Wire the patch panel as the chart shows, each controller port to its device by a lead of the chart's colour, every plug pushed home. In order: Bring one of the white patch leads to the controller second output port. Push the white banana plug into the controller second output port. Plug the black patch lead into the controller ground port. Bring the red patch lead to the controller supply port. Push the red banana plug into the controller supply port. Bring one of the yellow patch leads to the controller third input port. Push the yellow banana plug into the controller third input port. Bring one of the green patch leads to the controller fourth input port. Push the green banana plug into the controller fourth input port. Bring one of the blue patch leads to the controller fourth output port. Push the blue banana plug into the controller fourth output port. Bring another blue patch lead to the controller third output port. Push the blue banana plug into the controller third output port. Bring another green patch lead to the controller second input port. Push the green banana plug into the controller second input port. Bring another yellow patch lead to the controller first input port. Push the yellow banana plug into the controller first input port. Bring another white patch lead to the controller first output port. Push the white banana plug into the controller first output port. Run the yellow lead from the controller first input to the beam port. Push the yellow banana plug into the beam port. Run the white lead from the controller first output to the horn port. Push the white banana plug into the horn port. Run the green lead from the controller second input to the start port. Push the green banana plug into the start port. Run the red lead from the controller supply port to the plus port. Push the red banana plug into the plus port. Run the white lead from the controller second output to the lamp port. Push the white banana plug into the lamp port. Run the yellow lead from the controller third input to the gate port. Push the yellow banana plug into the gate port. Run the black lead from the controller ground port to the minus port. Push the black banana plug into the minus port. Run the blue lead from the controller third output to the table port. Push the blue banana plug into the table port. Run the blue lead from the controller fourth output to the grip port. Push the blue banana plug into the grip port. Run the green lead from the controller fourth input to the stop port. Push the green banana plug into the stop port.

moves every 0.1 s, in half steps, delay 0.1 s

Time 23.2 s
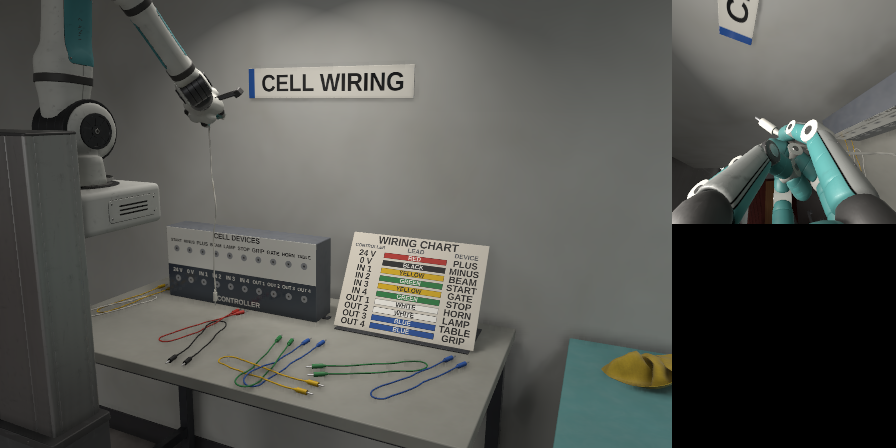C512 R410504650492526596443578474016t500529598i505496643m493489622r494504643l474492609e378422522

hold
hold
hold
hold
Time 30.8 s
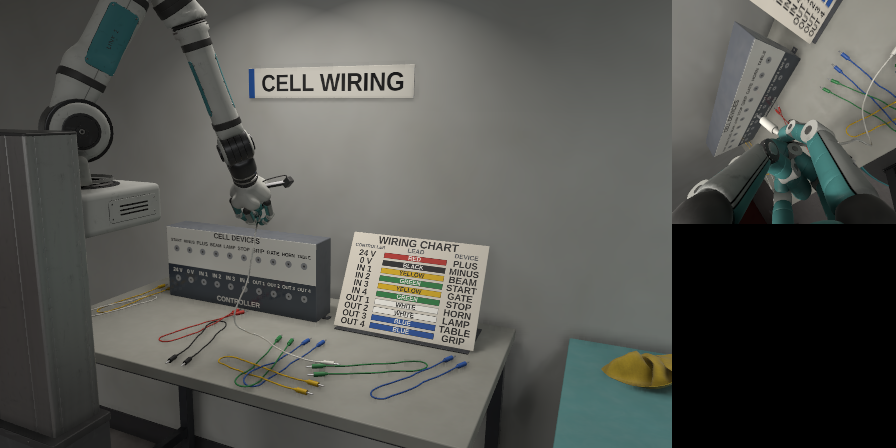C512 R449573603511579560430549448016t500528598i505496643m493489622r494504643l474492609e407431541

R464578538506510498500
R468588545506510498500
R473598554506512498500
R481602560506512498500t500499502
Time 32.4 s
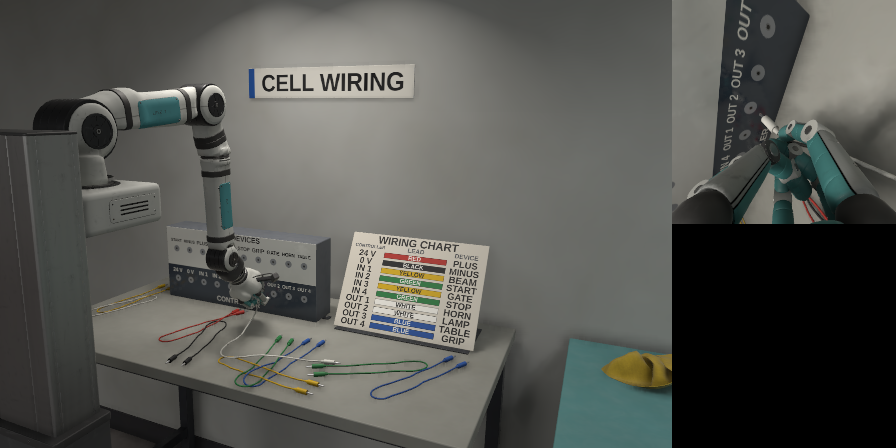C512 R444642650530571564422557473016t500529598i505496643m493489622r494504643l474492609e417497595

R501498498
hold
R501498498
hold
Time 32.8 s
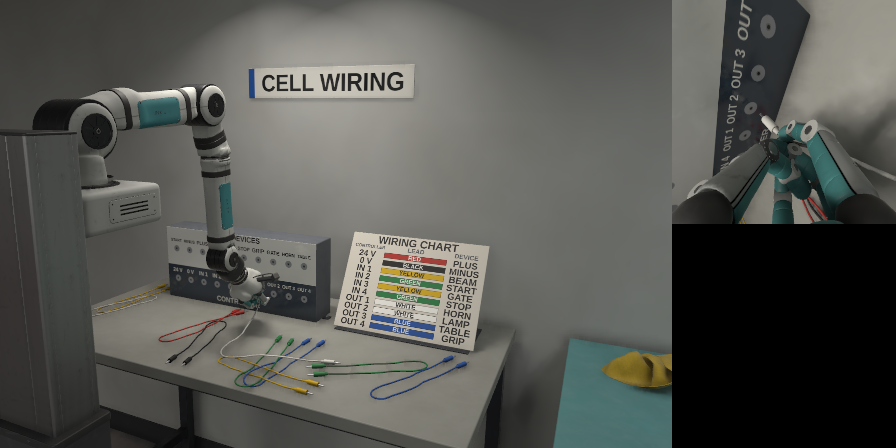C512 R444642650530571564422557473016t500528599i505496643m493489621r494504643l474492609e417497595

hold
hold
R506494505506502498500
R509490510511504496500
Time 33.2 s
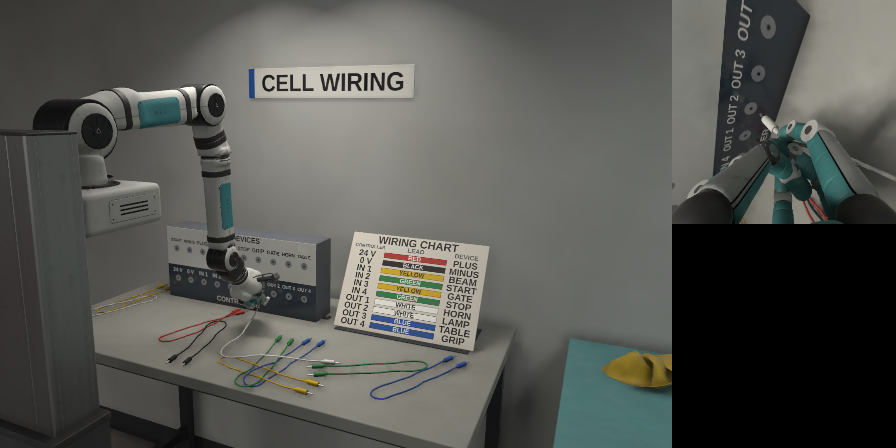C512 R444642650530571564422557473016t500529598i505496643m493489622r494504643l474492609e417497595

R508492506
hold
hold
hold
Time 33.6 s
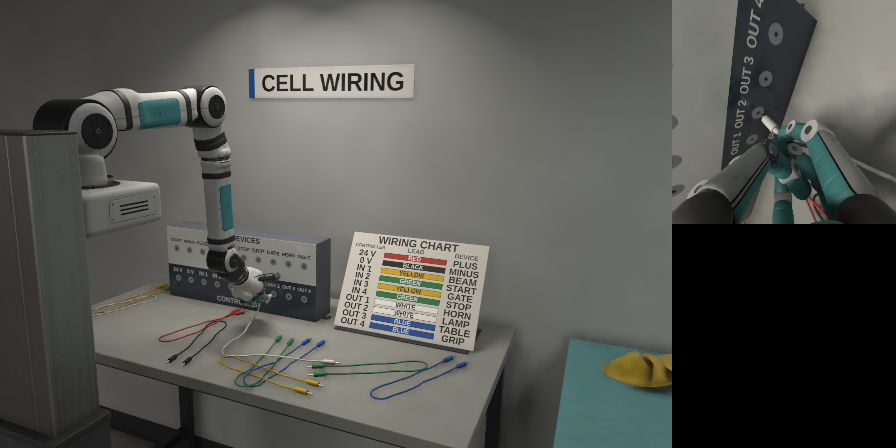C512 R445641651532567566423559478016t500528599i505496643m493489622r494504643l474492609e418498595

hold
hold
hold
R500498500
R499498502
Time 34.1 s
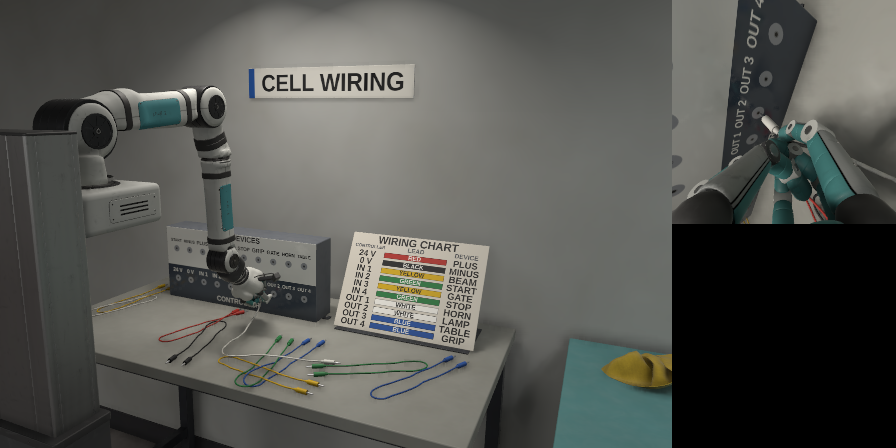C512 R445641651533567566423559478016t500529598i505496643m493489622r494504643l474492609e418498595

R501500504
R503500503
R503498503
R503498503
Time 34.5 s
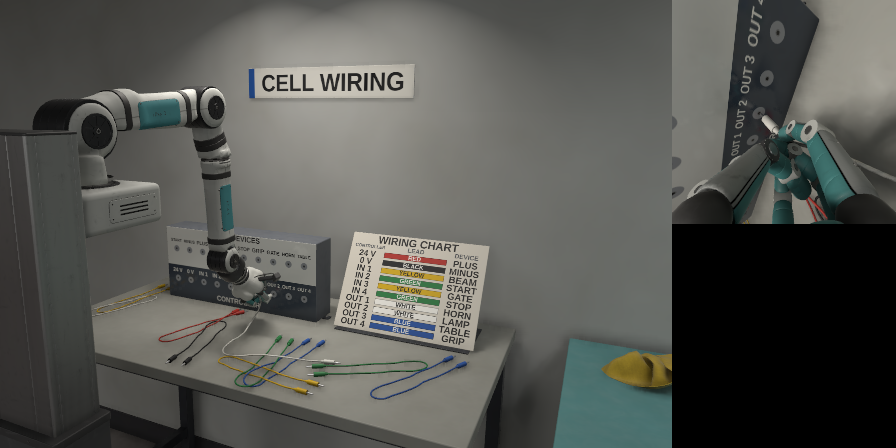C512 R446641653533567567423559478016t500528599i505496643m493489621r494504643l474492609e417499596

R502500506
R502502506
R505498509
R508494512
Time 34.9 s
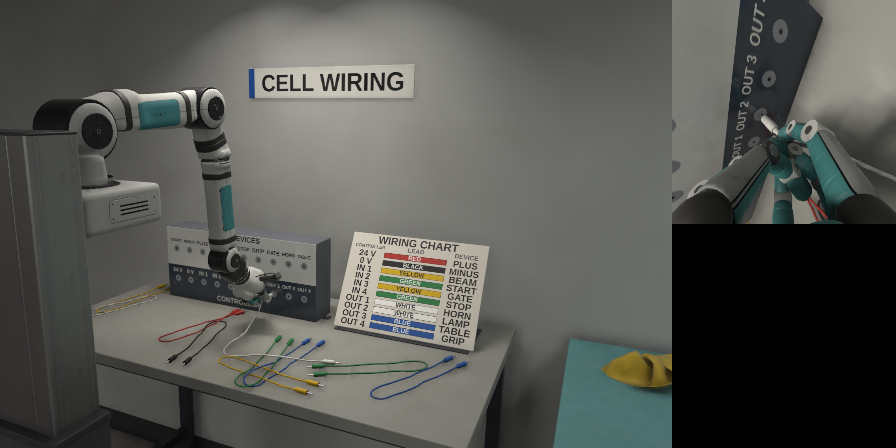C512 R446642654532567566423559478016t500529598i505496642m493489622r494504643l474492609e417499596

R509492514
R509492516
R509492516r505493494
R509494516i491501494r505491494
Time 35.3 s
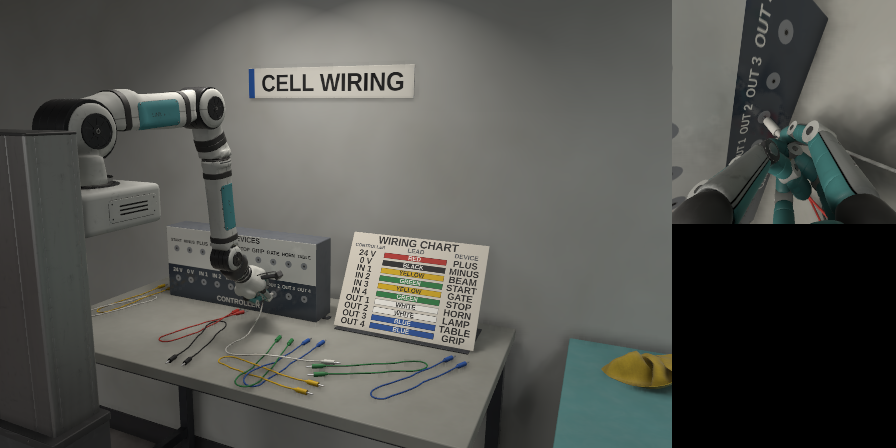C512 R447641656532568566423559477016t500528598i506499642m493489622r496506643l474492609e417499596

R509496516i490501494r505490493
R509496516i489501493
R509494514
Rr505489492
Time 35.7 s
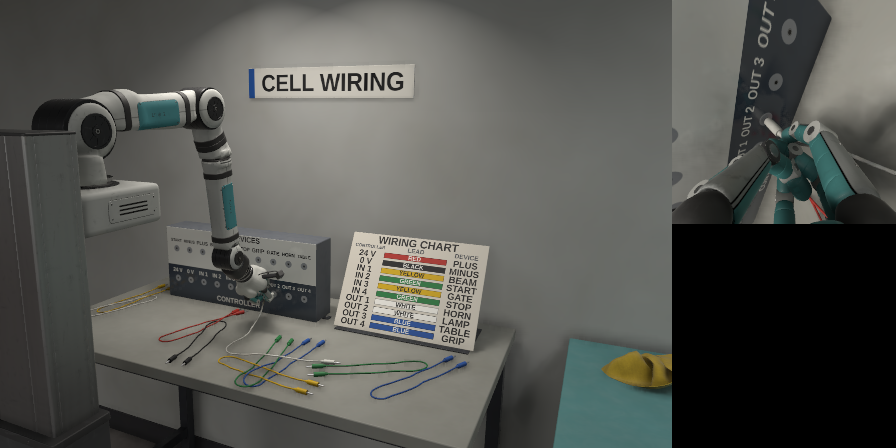C512 R447641657532568566422559477016t500529598i507500642m493489622r497507643l474492609e417499596

R507494510i489501492
R506494506
R501496498
R497498490
R498498492r506490492
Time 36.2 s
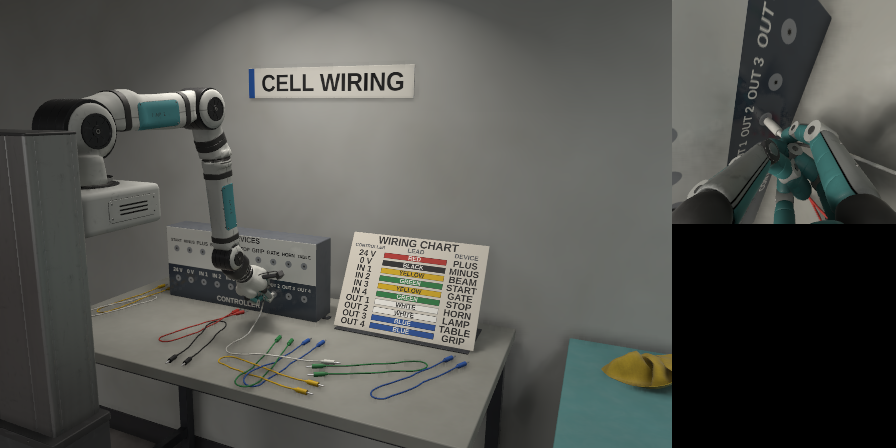C512 R447642657532568566423559477016t500528598i506499641m493489622r496506642l474492609e417500596

hold
hold
R504496505
R506494513
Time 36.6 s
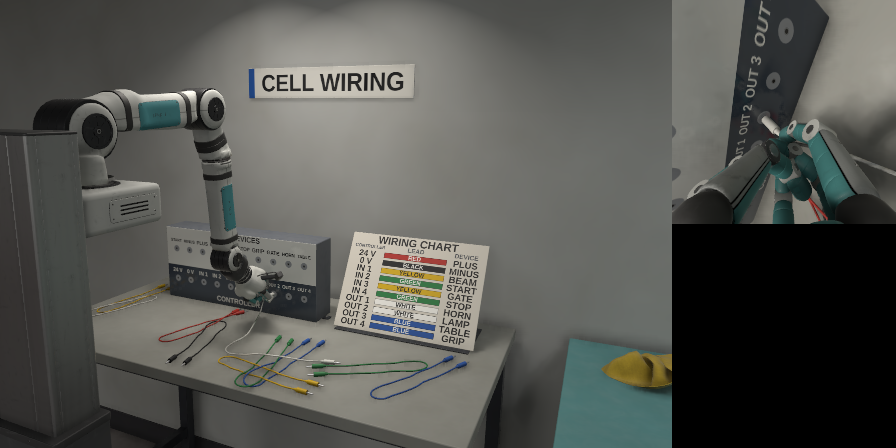C512 R447642656532567566423559478016t500529598i505498641m493489622r495504642l474492609e417500596

R509490514
R509488514
R509490516
R507492517
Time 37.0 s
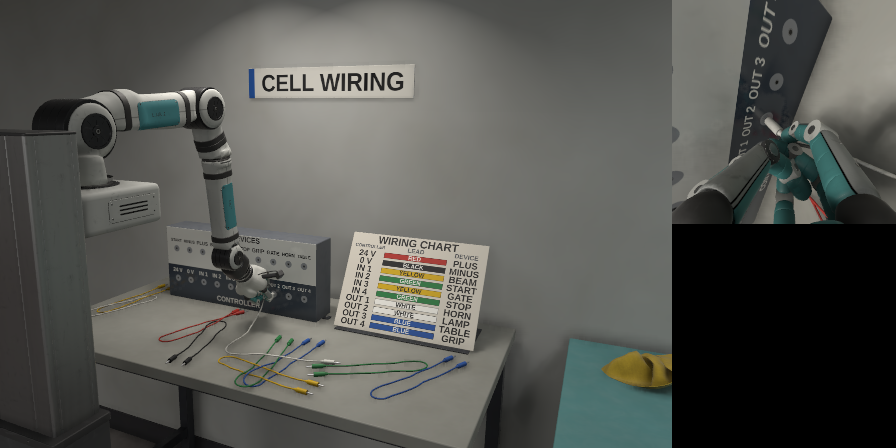C512 R447641657532568566423559477016t500528598i507500641m493489622r497506642l474492609e417499596

R507494517r506489492
R509496514i488501492
R507498510i488502492
R506498505
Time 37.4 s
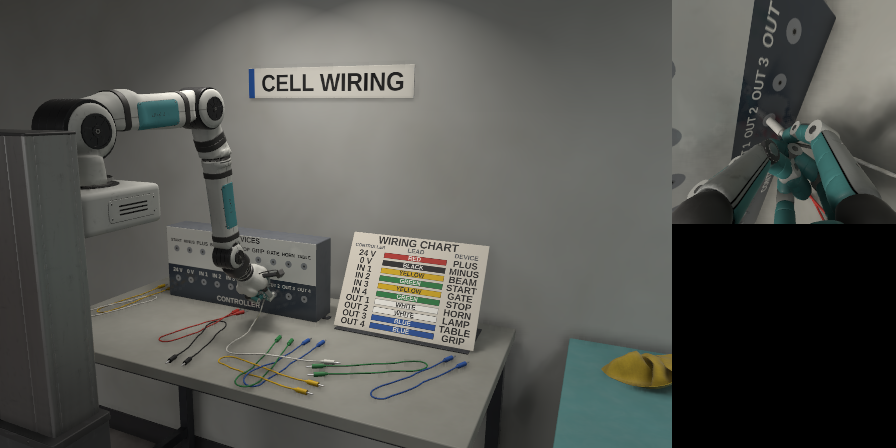C512 R448641659532568566422559477016t500528598i507501641m493489622r498507642l474492609e417500596

R501500496
R496500489r507490491
R496500489
R498498494i489504492
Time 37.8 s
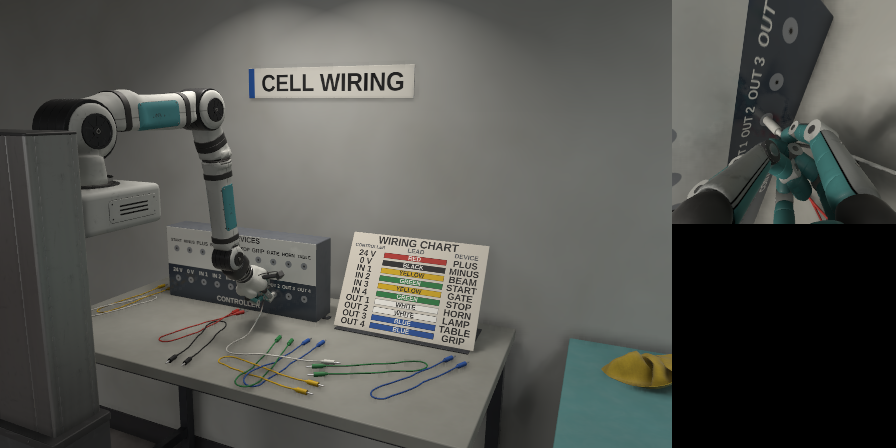C512 R447642657532568566423559477016t500529598i506499641m493489622r496505642l474492609e417500596

hold
hold
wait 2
Ri507498505r496506505
hold
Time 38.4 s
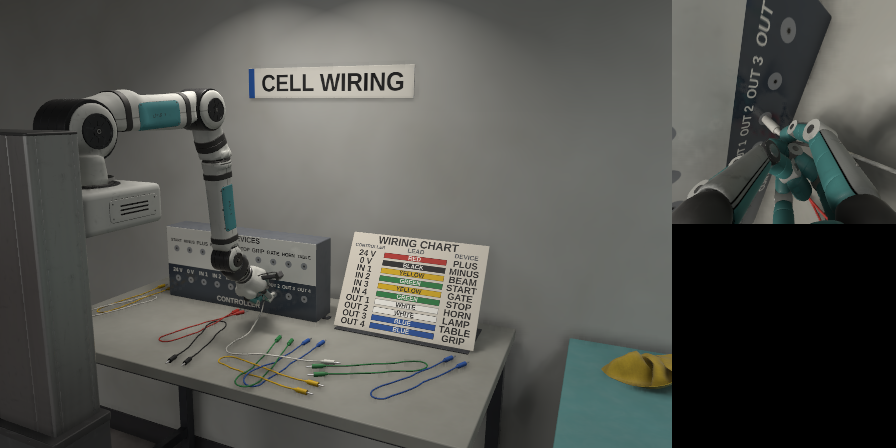C512 R447642657533567566423559478016t500529598i506498641m493489622r496505641l474492609e417500596

Ri507498505r496506505
hold
hold
hold
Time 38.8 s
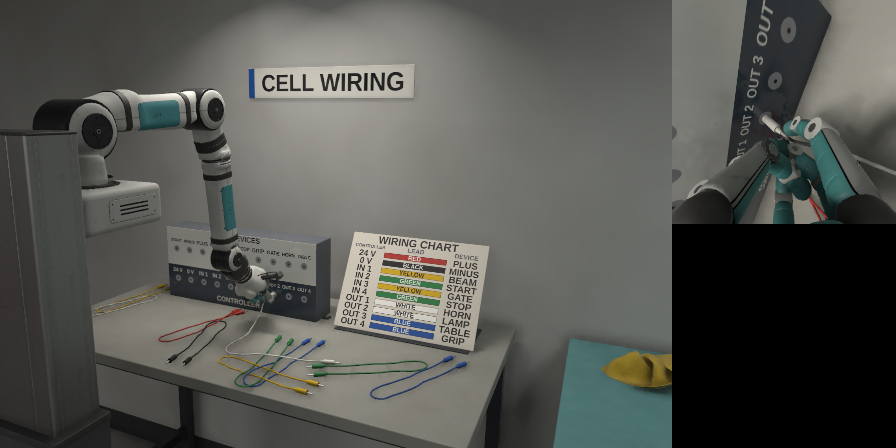C512 R447642657532567567423559478021t500528599i513496647m493489621r491511647l474492609e417500596

Rr500501500
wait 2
R494478487
R487456472
R477442451
R469440432
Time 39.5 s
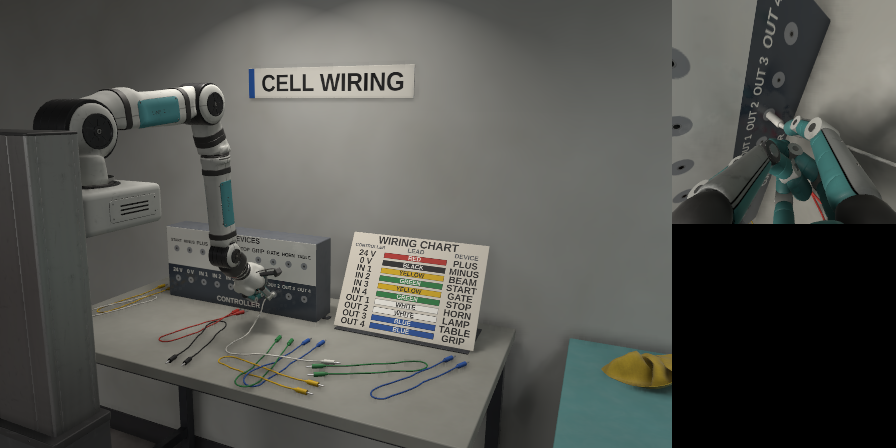C512 R445636653533567567423559478021t500529598i513496647m493489622r492511647l474492609e416491595

R472452435
R478468450
R489484472
R497494490
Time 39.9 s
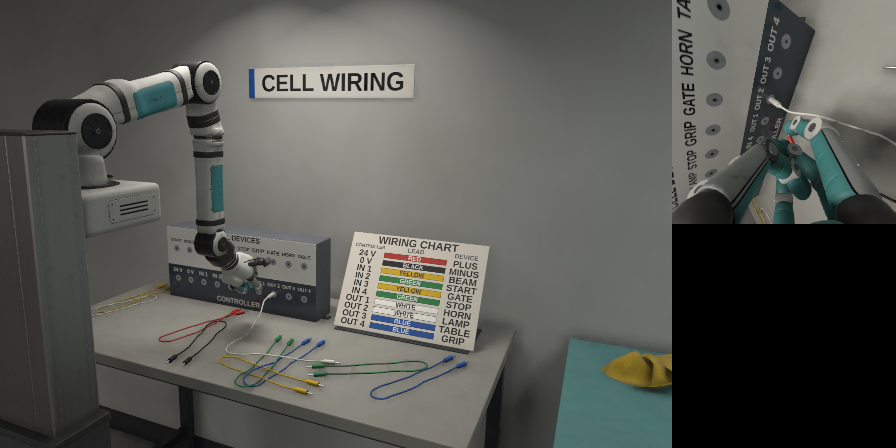C512 R439627641533567566423559478021t500528599i513496647m493489621r492511647l474492609e415483593

hold
hold
hold
B500506500
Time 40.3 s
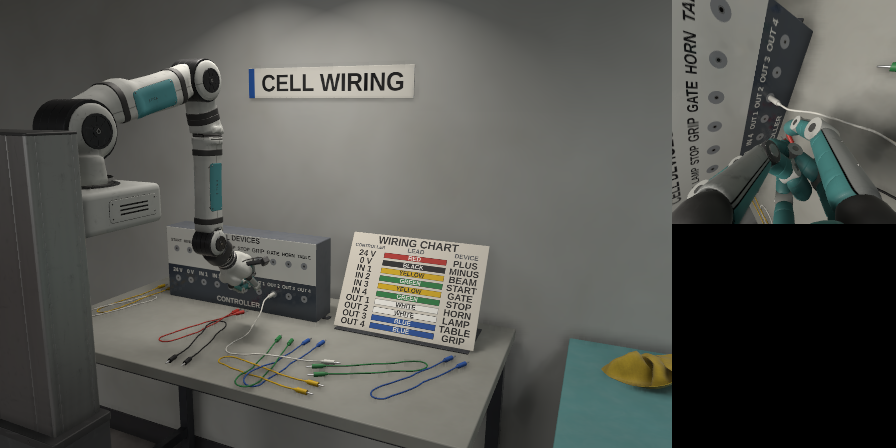C512 R439627641533567567423559478021t500529598i513496647m493489622r492511647l474492609e415483593

B501516499
R496498499499500498500 B502527499
B503538500
R494498502 B504547500
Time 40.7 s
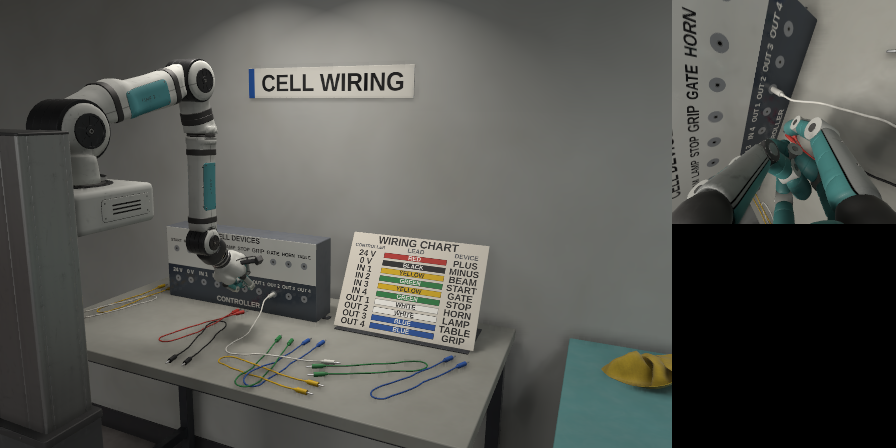C512 R432627645533567566423560478021t500528598i513496647m493489622r492511647l474492609e410483596

B505555499
B505560499
B505563499
B505565499
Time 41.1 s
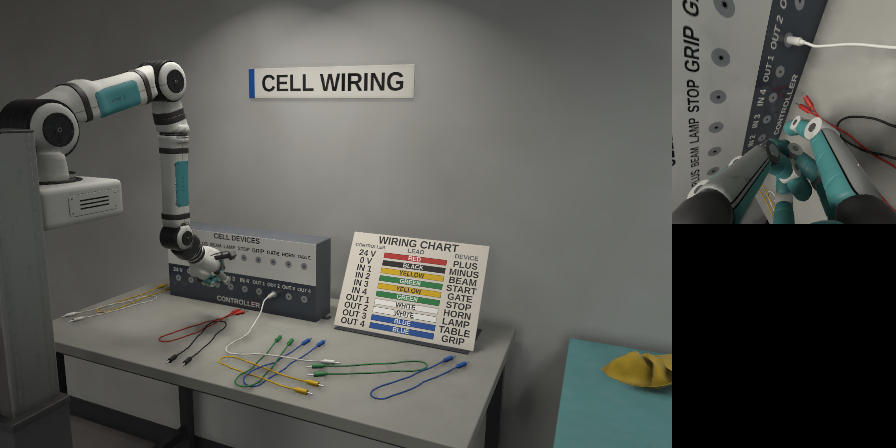C512 R408627659533567566423560478021t500529598i513496647m493489622r492511647l474492609e384483610

B504565499
B504562499
B504557500
B504550500
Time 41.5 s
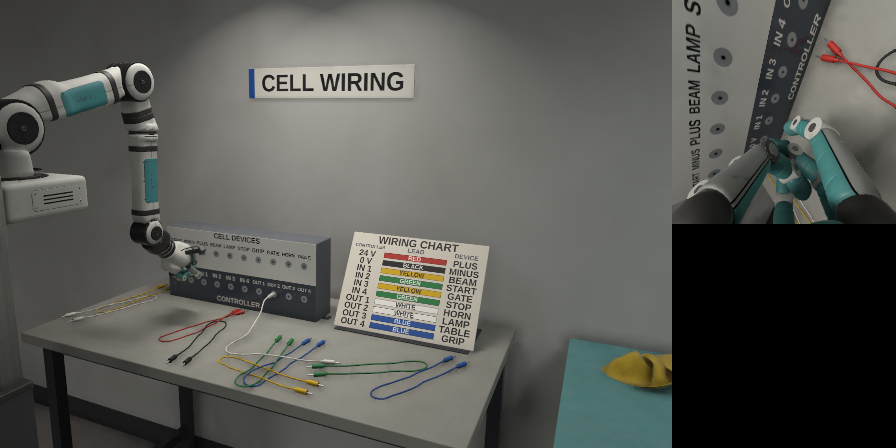C512 R384627672533567566423560478021t500528598i513496647m493489622r492511647l474492609e360483623

B503542499
B503533499
B502522500
B501510500
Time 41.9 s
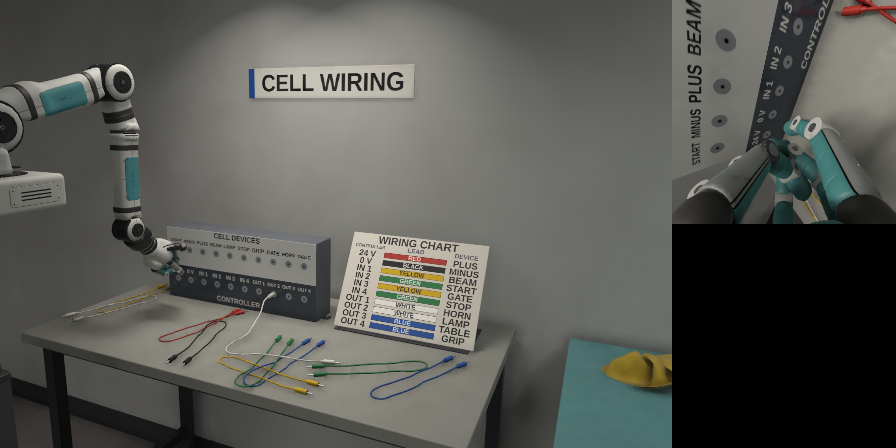C512 R371627679534567566423560478021t500529598i513496647m493489622r492511647l474492609e348483631

hold
hold
hold
hold
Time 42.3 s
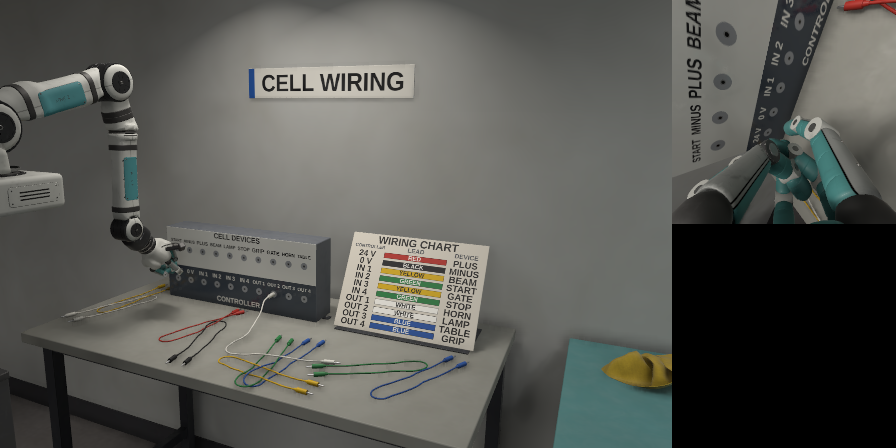C512 R372627679533567566423560478021t500529598i513496647m493489622r492511647l474492609e347483631

hold
hold
hold
R511502474
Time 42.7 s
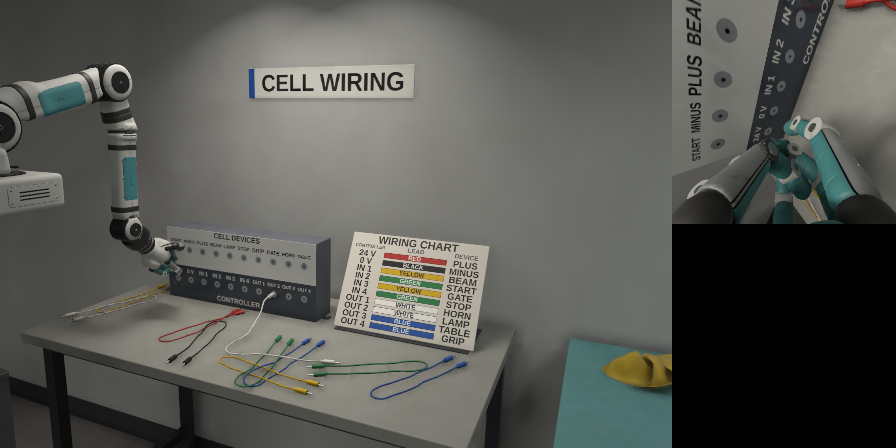C512 R371627679533567566423560478021t500528598i513496647m493489622r492511647l474492609e347483631

R518506450500506500500
R524506436500526500500
R525506432500548500500
R521506433500562500500
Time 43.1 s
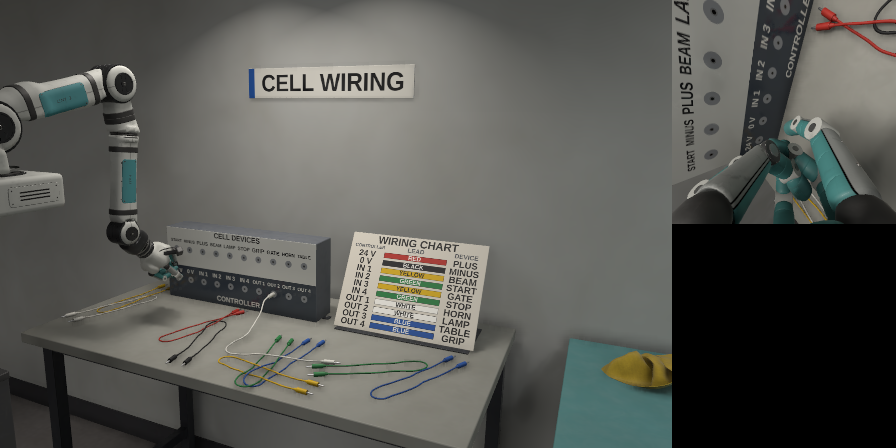C512 R376628669542567561421560488021t500529598i513496647m493489622r492511647l474492609e350484630

R520506435500570500500
R522504441498572501500
R523502445498572501500
R522500447498572501500
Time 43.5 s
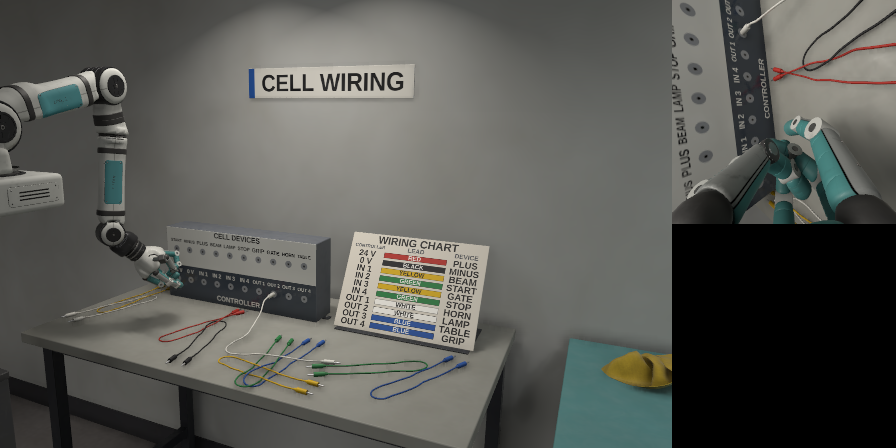C512 R381629655565568533424559528021t500528599i513496647m493489621r491512647l474492609e342485634

R520500448498570501500
R519500452500570500500
R521500452500572500500
R521500454501572502500
